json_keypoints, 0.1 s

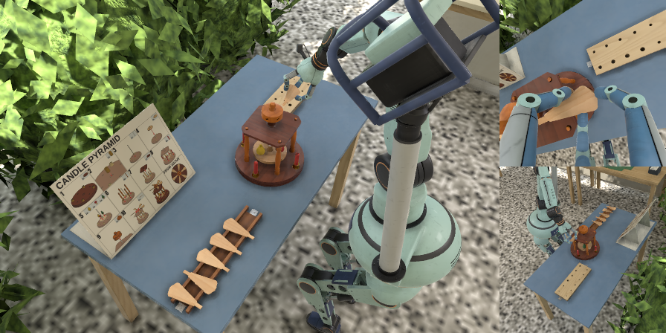R 407 -194 245, 47 6 -88, -71 -57 -42, 41, tips 0 -29 146, 24 15 146, -25 14 146. Base. Camera -83 868 1186, 35 -55 -76, -84 -54 1
{"arm": {"points": [351.1, -202.0, 351.2, 428.7, -176.9, 258.0, 385.2, -211.8, 232.5], "thumb": [0.0, -28.6, 146.4], "index": [24.5, 14.5, 146.1], "middle": [-25.1, 14.3, 146.1]}, "base": [0.0, 0.0, 0.000]}

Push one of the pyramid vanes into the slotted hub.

{"arm": {"points": [360.0, -196.0, 345.9, 435.8, -180.4, 251.2, 401.5, -205.2, 231.2], "thumb": [0.0, -19.4, 143.3], "index": [15.0, 8.3, 142.0], "middle": [-14.7, 6.8, 142.1]}}
